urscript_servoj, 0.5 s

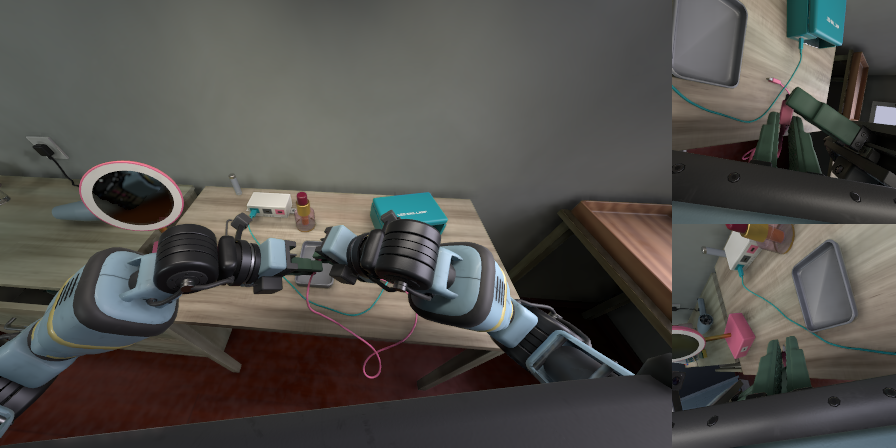R joints 63 21 -49 131 -147 87 95, 446 -3 161, 51 53 -68, -18 -71 -68, 7. L joints 69 39 -54 129 -117 61 70, 421 17 158, 25 -75 -61, -17 -66 73, 12. Torso joints 427. Base. Head -5 47. Camera 183 -7 535, 68 -6 -73, -9 -100 0
servoj([1.0938, 0.3748, -0.8506, 2.2925, -2.5718, 1.5217, 1.6506]) # right
rq_move(239) # right
servoj([1.2046, 0.6779, -0.9374, 2.2551, -2.0494, 1.0650, 1.2299]) # left
rq_move(227) # left
set_torso([0.427])
set_base([0.000, 0.000, 0.0000])
set_head([-0.0883, 0.8192])

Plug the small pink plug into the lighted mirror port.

servoj([1.0928, 0.3766, -0.8503, 2.2969, -2.5726, 1.5234, 1.6521]) # right
rq_move(255) # right
servoj([1.2058, 0.6751, -0.9388, 2.2581, -2.0547, 1.0686, 1.2352]) # left
rq_move(255) # left
set_base([0.010, 0.073, 0.0590])
